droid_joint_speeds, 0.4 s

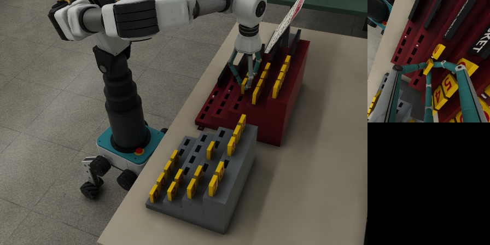R joints 119 17 -108 103 109 -75 70, 562 40 921, 0 0 -100, 99 17 0, 16, tips 0 -12 201, 13 8 199, -14 8 200. Torso joints 271. Base. Camera 985 -941 1772, -41 59 -70, 85 53 -5

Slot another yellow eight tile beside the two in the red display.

[0.02, 0.00, 0.02, -0.01, 0.03, -0.03, -0.01, 0.88, 0.000, -0.020, 0.005, 0.008, 0.013, 0.002, -0.010, 0.012, 0.002, 0.000, 0.000, 0.000, 0.000]
